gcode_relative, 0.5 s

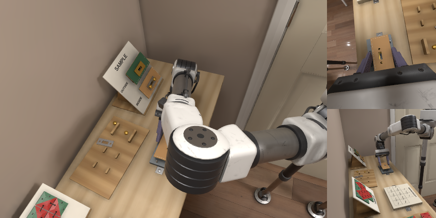R 631 10 49, 9 67 -74, 99 -12 1, 55. Camera 520 345 715, 19 -55 -81, -97 -24 -6

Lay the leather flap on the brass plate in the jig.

G91 G1 X-0.2 Y0.1 Z-12.5 A0.0 B0.0 C0.0 S50.2
